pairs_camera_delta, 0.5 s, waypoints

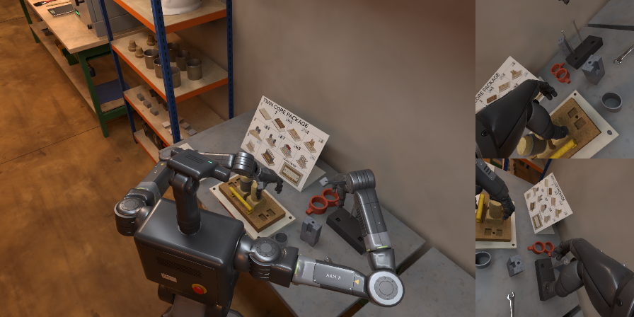R 357 139 1331, 1 73 69, 4 -69 73, 56, tips 15 11 125, 24 82 126, 7 82 126, -10 41 66, -21 39 59. L 122 138 1488, 1 72 69, -90 30 -31, 69, tips 15 -5 124, 23 -89 125, 6 -89 125, -10 -40 66, -21 -39 60. Base. Camera 2185, 0 -72 -69

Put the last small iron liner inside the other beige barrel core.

R: position x=+0 y=+0 z=+0 grip=+1 thumb thumb_x=+0 thumb_y=+0 thumb_z=+0 index index_x=+0 index_y=+0 index_z=+0 middle middle_x=+0 middle_y=+0 middle_z=+0 little little_x=+0 little_y=+0 little_z=+0 | L: position x=+42 y=+112 z=-24 rotation rx=-0.2 ry=+12.6 rz=+11.7 grip=+1 thumb thumb_x=+0 thumb_y=+0 thumb_z=+0 index index_x=+0 index_y=+1 index_z=+0 middle middle_x=+0 middle_y=+0 middle_z=+0 ring ring_x=+0 ring_y=+0 ring_z=+0 little little_x=+0 little_y=+0 little_z=+0 | base forward=+0 left=+0 turn_left=+0.0
